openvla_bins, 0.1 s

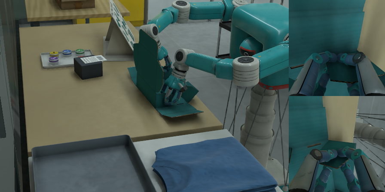R 104 -128 1942, 39 76 51, 82 -4 -57, 2, tips 0 -8 122, 10 0 123, 0 8 121, -8 0 122. L 99 28 1742, -33 88 34, -42 18 -89, 4, tips 0 9 121, 8 0 121, 0 -8 120, -8 0 121. Base. Camera 1629, 2 -89 -45

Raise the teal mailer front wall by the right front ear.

127 128 128 129 127 127 0 128 127 129 131 127 130 128 130 130 126 127 130 128 128 128 128 128 128 0 128 128 128 127 127 128 127 129 128 129 128 127 128 128 128
